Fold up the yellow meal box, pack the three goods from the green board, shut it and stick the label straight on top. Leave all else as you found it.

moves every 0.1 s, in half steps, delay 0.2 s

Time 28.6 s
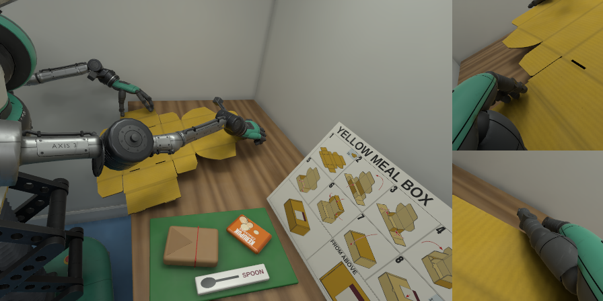C535 R536628453501592540587479545000t564596580i523581605m504585611r487578606l469569591e456580361 L424629487530593477404528491096t515512623i521394624m504394626r488394621l472396602e313604461

Lr500499500
Lm500500499
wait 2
Lm499500500
Lr500501500
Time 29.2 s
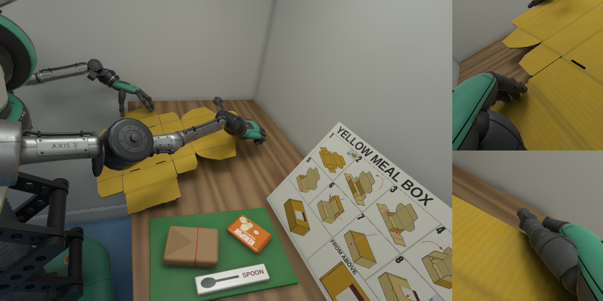C535 R536628453501592540587479545000t564596580i523581605m504585611r487578606l469569591e456580361 L424629487530593477404528491096t515512623i521394624m504393625r488393621l472396602e313604461

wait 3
Lt498496500
Lm500500501
hold
Lm501501500
hold
Lt498496501
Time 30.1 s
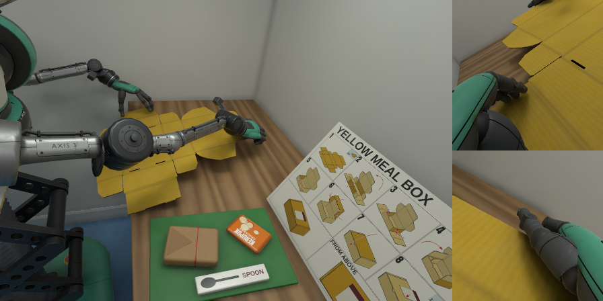C535 R536628453501592540587479545000t564596580i523581605m504585611r487578606l469569591e456580361 L424629487529593477404528491096t515511622i521394624m504393626r488393621l472396602e313604461

hold
R491492497
R472486490e526538435 Lr500499500
R459482484e530538424 Lm499500500
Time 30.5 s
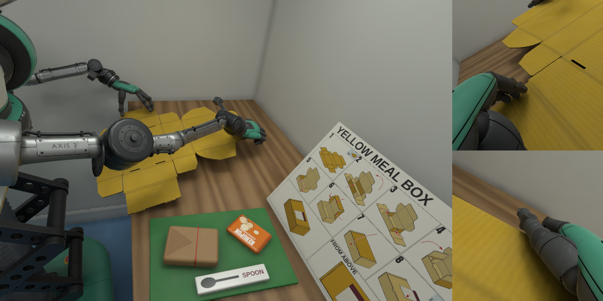C535 R536628453501592540587479545000t564596580i523581605m504585611r487578606l469569591e457582359 L424629487530593477404528491096t515512622i521394624m505394625r488394621l472396602e313604461

R456474485e524524436
R464456488 L504514499499502504500
R472436490499498502500 L508522501499500516500r500501500
R472420490499496502500 L510532501497500527500
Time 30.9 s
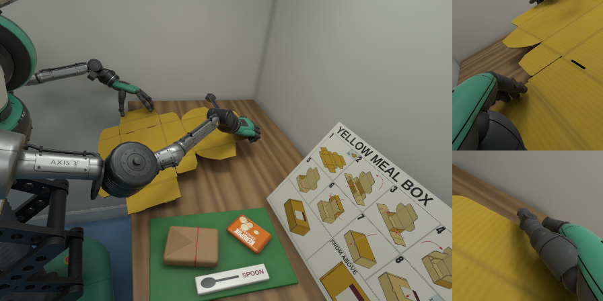C535 R529623450502592539587479545000t564596580i523581605m504585611r487578606l469569591e462587348 L424629487529593477404528491096t515512622i521394624m504394625r488392621l472396602e313604461

R464410488500492500500 L508538501496500530500
R455404485500492500500i500498499 L506540502496500524500m499499501
R448406480499490502500 L502536501496498511500
R440410478499488502500
